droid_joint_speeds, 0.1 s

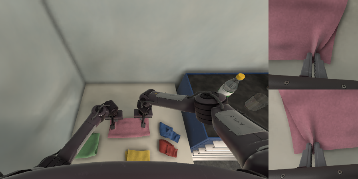R joints 56 9 -106 54 -50 -18 132, 468 -55 820, 7 0 -100, -2 100 0, 5. L joints 9 9 -24 69 -28 -67 50, 458 128 820, 8 0 -100, -2 100 -1, 5. Torso joints 941. Base. Head 0 54. Camera 128 0 1642, 58 0 -81, 0 -100 0

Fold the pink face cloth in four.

[0.00, 0.04, 0.00, 0.03, 0.00, 0.00, -0.01, 0.89, -0.01, 0.01, 0.03, 0.02, -0.03, -0.01, -0.01, 0.86, 0.000, 0.000, 0.000, 0.00, 0.00, 0.00]
